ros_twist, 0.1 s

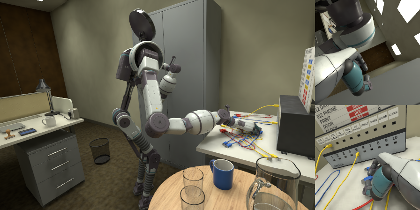R 612 -597 784, 75 16 -64, 26 -96 6, 7, tips 24 39 133, 26 79 136, 9 53 93. L 313 237 1276, 17 97 18, 98 -18 1, 7, tips 24 -39 133, 26 -78 136, 9 -54 93. Base. Camera -336 -1247 1251, 38 89 -24, 91 -40 -7

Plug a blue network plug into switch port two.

right_twist: {linear: {x: 0.000, y: 0.000, z: 0.000}, angular: {x: 0.00, y: 0.00, z: 0.00}}
right_gripper: {position: 0.006}
right_thumb: {thumb_x: 0.000, thumb_y: 0.024, thumb_z: 0.000}
right_index: {index_x: 0.000, index_y: 0.000, index_z: 0.000}
right_middle: {middle_x: 0.005, middle_y: -0.007, middle_z: -0.022}
left_twist: {linear: {x: 0.000, y: 0.000, z: 0.000}, angular: {x: 0.00, y: 0.00, z: 0.00}}
left_gripper: {position: 0.007}
left_thumb: {thumb_x: 0.000, thumb_y: 0.000, thumb_z: 0.000}
left_index: {index_x: 0.000, index_y: 0.000, index_z: 0.000}
left_middle: {middle_x: 0.000, middle_y: 0.000, middle_z: 0.000}
cmd_vel: {linear: {x: 0.000, y: 0.000}, angular: {z: 0.00}}
